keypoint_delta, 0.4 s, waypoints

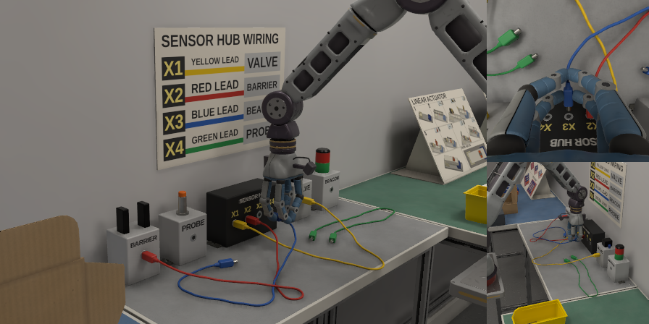R 98 441 1252, 3 100 -4, -70 -1 -72, 0, tips 19 -4 146, 18 5 147, -18 12 146, -18 -12 146. Camera 513, 0 24 97, 100 -1 0

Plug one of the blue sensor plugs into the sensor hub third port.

R500506500500500502501500502t500524485i500464475m500465479r500534479
